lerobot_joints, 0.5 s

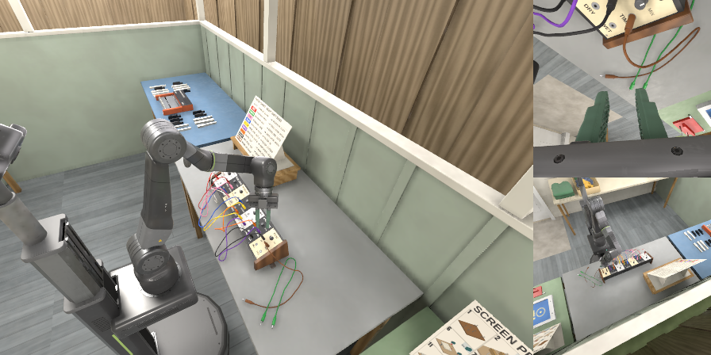R joints -8 27 91 -23 81 137, 471 -91 221, -23 -42 -88, 85 -53 3, 26. Torso joints 460. Base. Camera 164 -660 1012, 37 66 -65, 88 -47 2
{"j1.pos": -7.8, "j2.pos": 26.9, "j3.pos": 90.8, "j4.pos": -23.0, "j5.pos": 81.0, "j6.pos": 137.5, "grip.pos": 24, "t1.pos": 460.5, "forward.pos": 0.0, "left.pos": 0.0, "turn_left.pos": 0.0}

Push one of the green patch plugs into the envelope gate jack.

{"j1.pos": -1.9, "j2.pos": 28.6, "j3.pos": 91.5, "j4.pos": -25.3, "j5.pos": 83.6, "j6.pos": 95.1, "grip.pos": 24, "t1.pos": 460.5, "forward.pos": 0.1, "left.pos": 0.1, "turn_left.pos": 0.0}
